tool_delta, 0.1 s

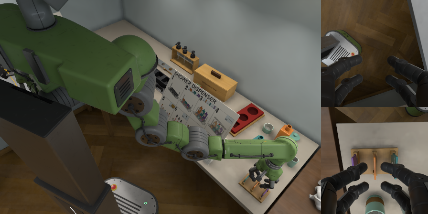R 419 944 420, 0 100 0, -66 0 75, 20, tips 18 -18 147, 18 18 146, -18 18 146, -18 -18 146. L -650 815 833, 0 100 0, -28 0 96, 39, tips 18 28 147, 18 -28 147, -18 -28 147, -18 27 147. Base. Camera 1039, -1 75 66, 100 1 0

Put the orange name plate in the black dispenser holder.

R500500506500500500501t500500500i500500500m500500500r500500500 L500500500500500500501i500499500m500499500r500500500
